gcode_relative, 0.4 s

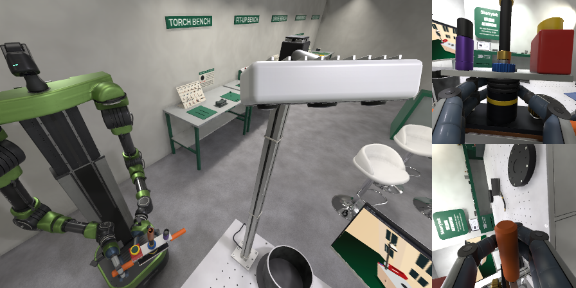R 523 -111 975, 91 -13 -39, -39 5 -92, 0, tips 0 2 139, 12 2 143, -12 1 143. L 539 25 1023, 99 -14 0, -14 -99 0, 39, tips 0 27 144, 12 -32 147, -12 -28 147. Base. Camera 989 -78 1866, -52 62 -59, 76 65 1

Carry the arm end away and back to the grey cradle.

T1 G91 G1 X-0.4 Y0.1 Z0.2
T2 G91 G1 X0.0 Y0.0 Z0.0 A0.0 B0.0 C0.0 S24.3
M100 (base) 16.3 2.8 0.1
